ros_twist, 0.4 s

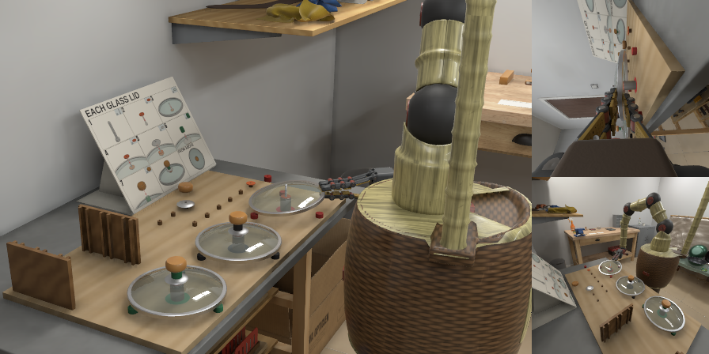R 310 -284 65, 90 43 -3, -3 -1 -100, 12. Base. Camera -52 1391 772, 28 -89 -37, -95 -30 1

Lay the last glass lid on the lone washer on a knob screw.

twist: {linear: {x: 0.000, y: -0.001, z: -0.019}, angular: {x: -0.03, y: 0.06, z: 0.00}}
gripper: {position: 0.027}
cmd_vel: {linear: {x: 0.000, y: 0.000}, angular: {z: 0.000}}
